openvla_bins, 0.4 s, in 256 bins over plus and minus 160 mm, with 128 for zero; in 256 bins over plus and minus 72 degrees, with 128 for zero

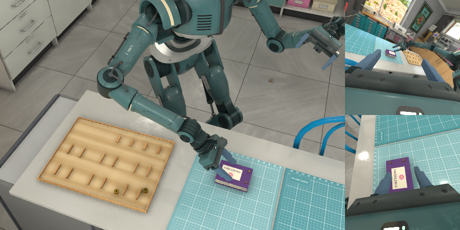R 195 183 1270, 68 64 36, -30 69 -65, 61. L 502 -215 1350, -66 60 -46, -73 -67 17, 110. Base. Camera 1136, 0 -67 -74

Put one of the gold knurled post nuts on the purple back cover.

59 136 125 133 107 131 55 128 128 128 128 128 128 255 128 128 128
